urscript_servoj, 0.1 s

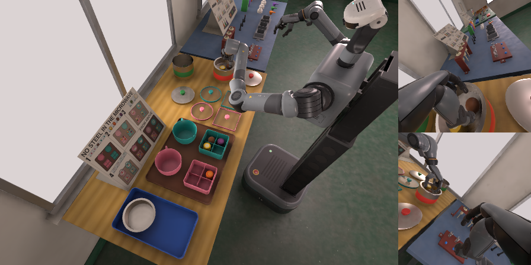R joints -16 52 35 130 75 -72 -8, 468 -419 236, 24 8 -97, 91 34 25, 26, tips 17 17 123, 26 76 125, 6 43 74, -13 41 66. L joints 58 19 -53 82 49 -63 23, 632 -106 126, -5 -7 -100, -74 67 -1, 27, tips 17 -16 124, 26 -76 125, 6 -44 75, -13 -41 66. Torso joints 627. Base. Camera 60 906 1026, 35 -43 -83, -78 -62 -1
servoj([-0.2784, 0.9120, 0.6051, 2.2633, 1.3137, -1.2544, -0.1368]) # right
rq_move(186) # right
set_thumb([0.017, 0.017, 0.123]) # right
set_index([0.026, 0.076, 0.125]) # right
set_middle([0.006, 0.043, 0.074]) # right
set_ring([-0.013, 0.041, 0.066]) # right
servoj([1.0125, 0.3362, -0.9184, 1.4354, 0.8480, -1.1038, 0.4032]) # left
rq_move(183) # left
set_thumb([0.017, -0.016, 0.124]) # left
set_index([0.026, -0.076, 0.125]) # left
set_middle([0.006, -0.044, 0.075]) # left
set_ring([-0.013, -0.041, 0.066]) # left
set_torso([0.627])
set_base([0.000, 0.000, 0.0000])

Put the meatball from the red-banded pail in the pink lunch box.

set_ring([-0.013, 0.041, 0.067]) # right
servoj([0.9924, 0.3263, -0.9335, 1.4146, 0.8315, -1.0733, 0.3962]) # left
rq_move(181) # left
set_index([0.026, -0.076, 0.124]) # left
set_middle([0.006, -0.044, 0.074]) # left
set_base([0.000, 0.000, -0.0003])
